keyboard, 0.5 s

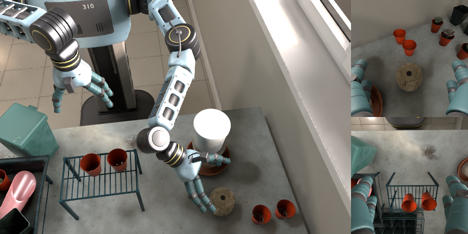R -241 590 471, 0 100 0, 99 0 13, 112, tips 19 -66 131, 19 66 131, -19 66 131, -19 -66 131. L 103 760 311, 74 61 -28, -35 0 -94, 112, tips 19 73 127, 19 -73 127, -19 -72 128, -19 72 128. Camera 905, -1 82 58, 100 1 0

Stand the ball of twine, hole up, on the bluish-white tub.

L> d16 f77 s6 x13 thumb 0 -12 3 index 0 11 3 middle 0 12 3 ring 0 -11 3
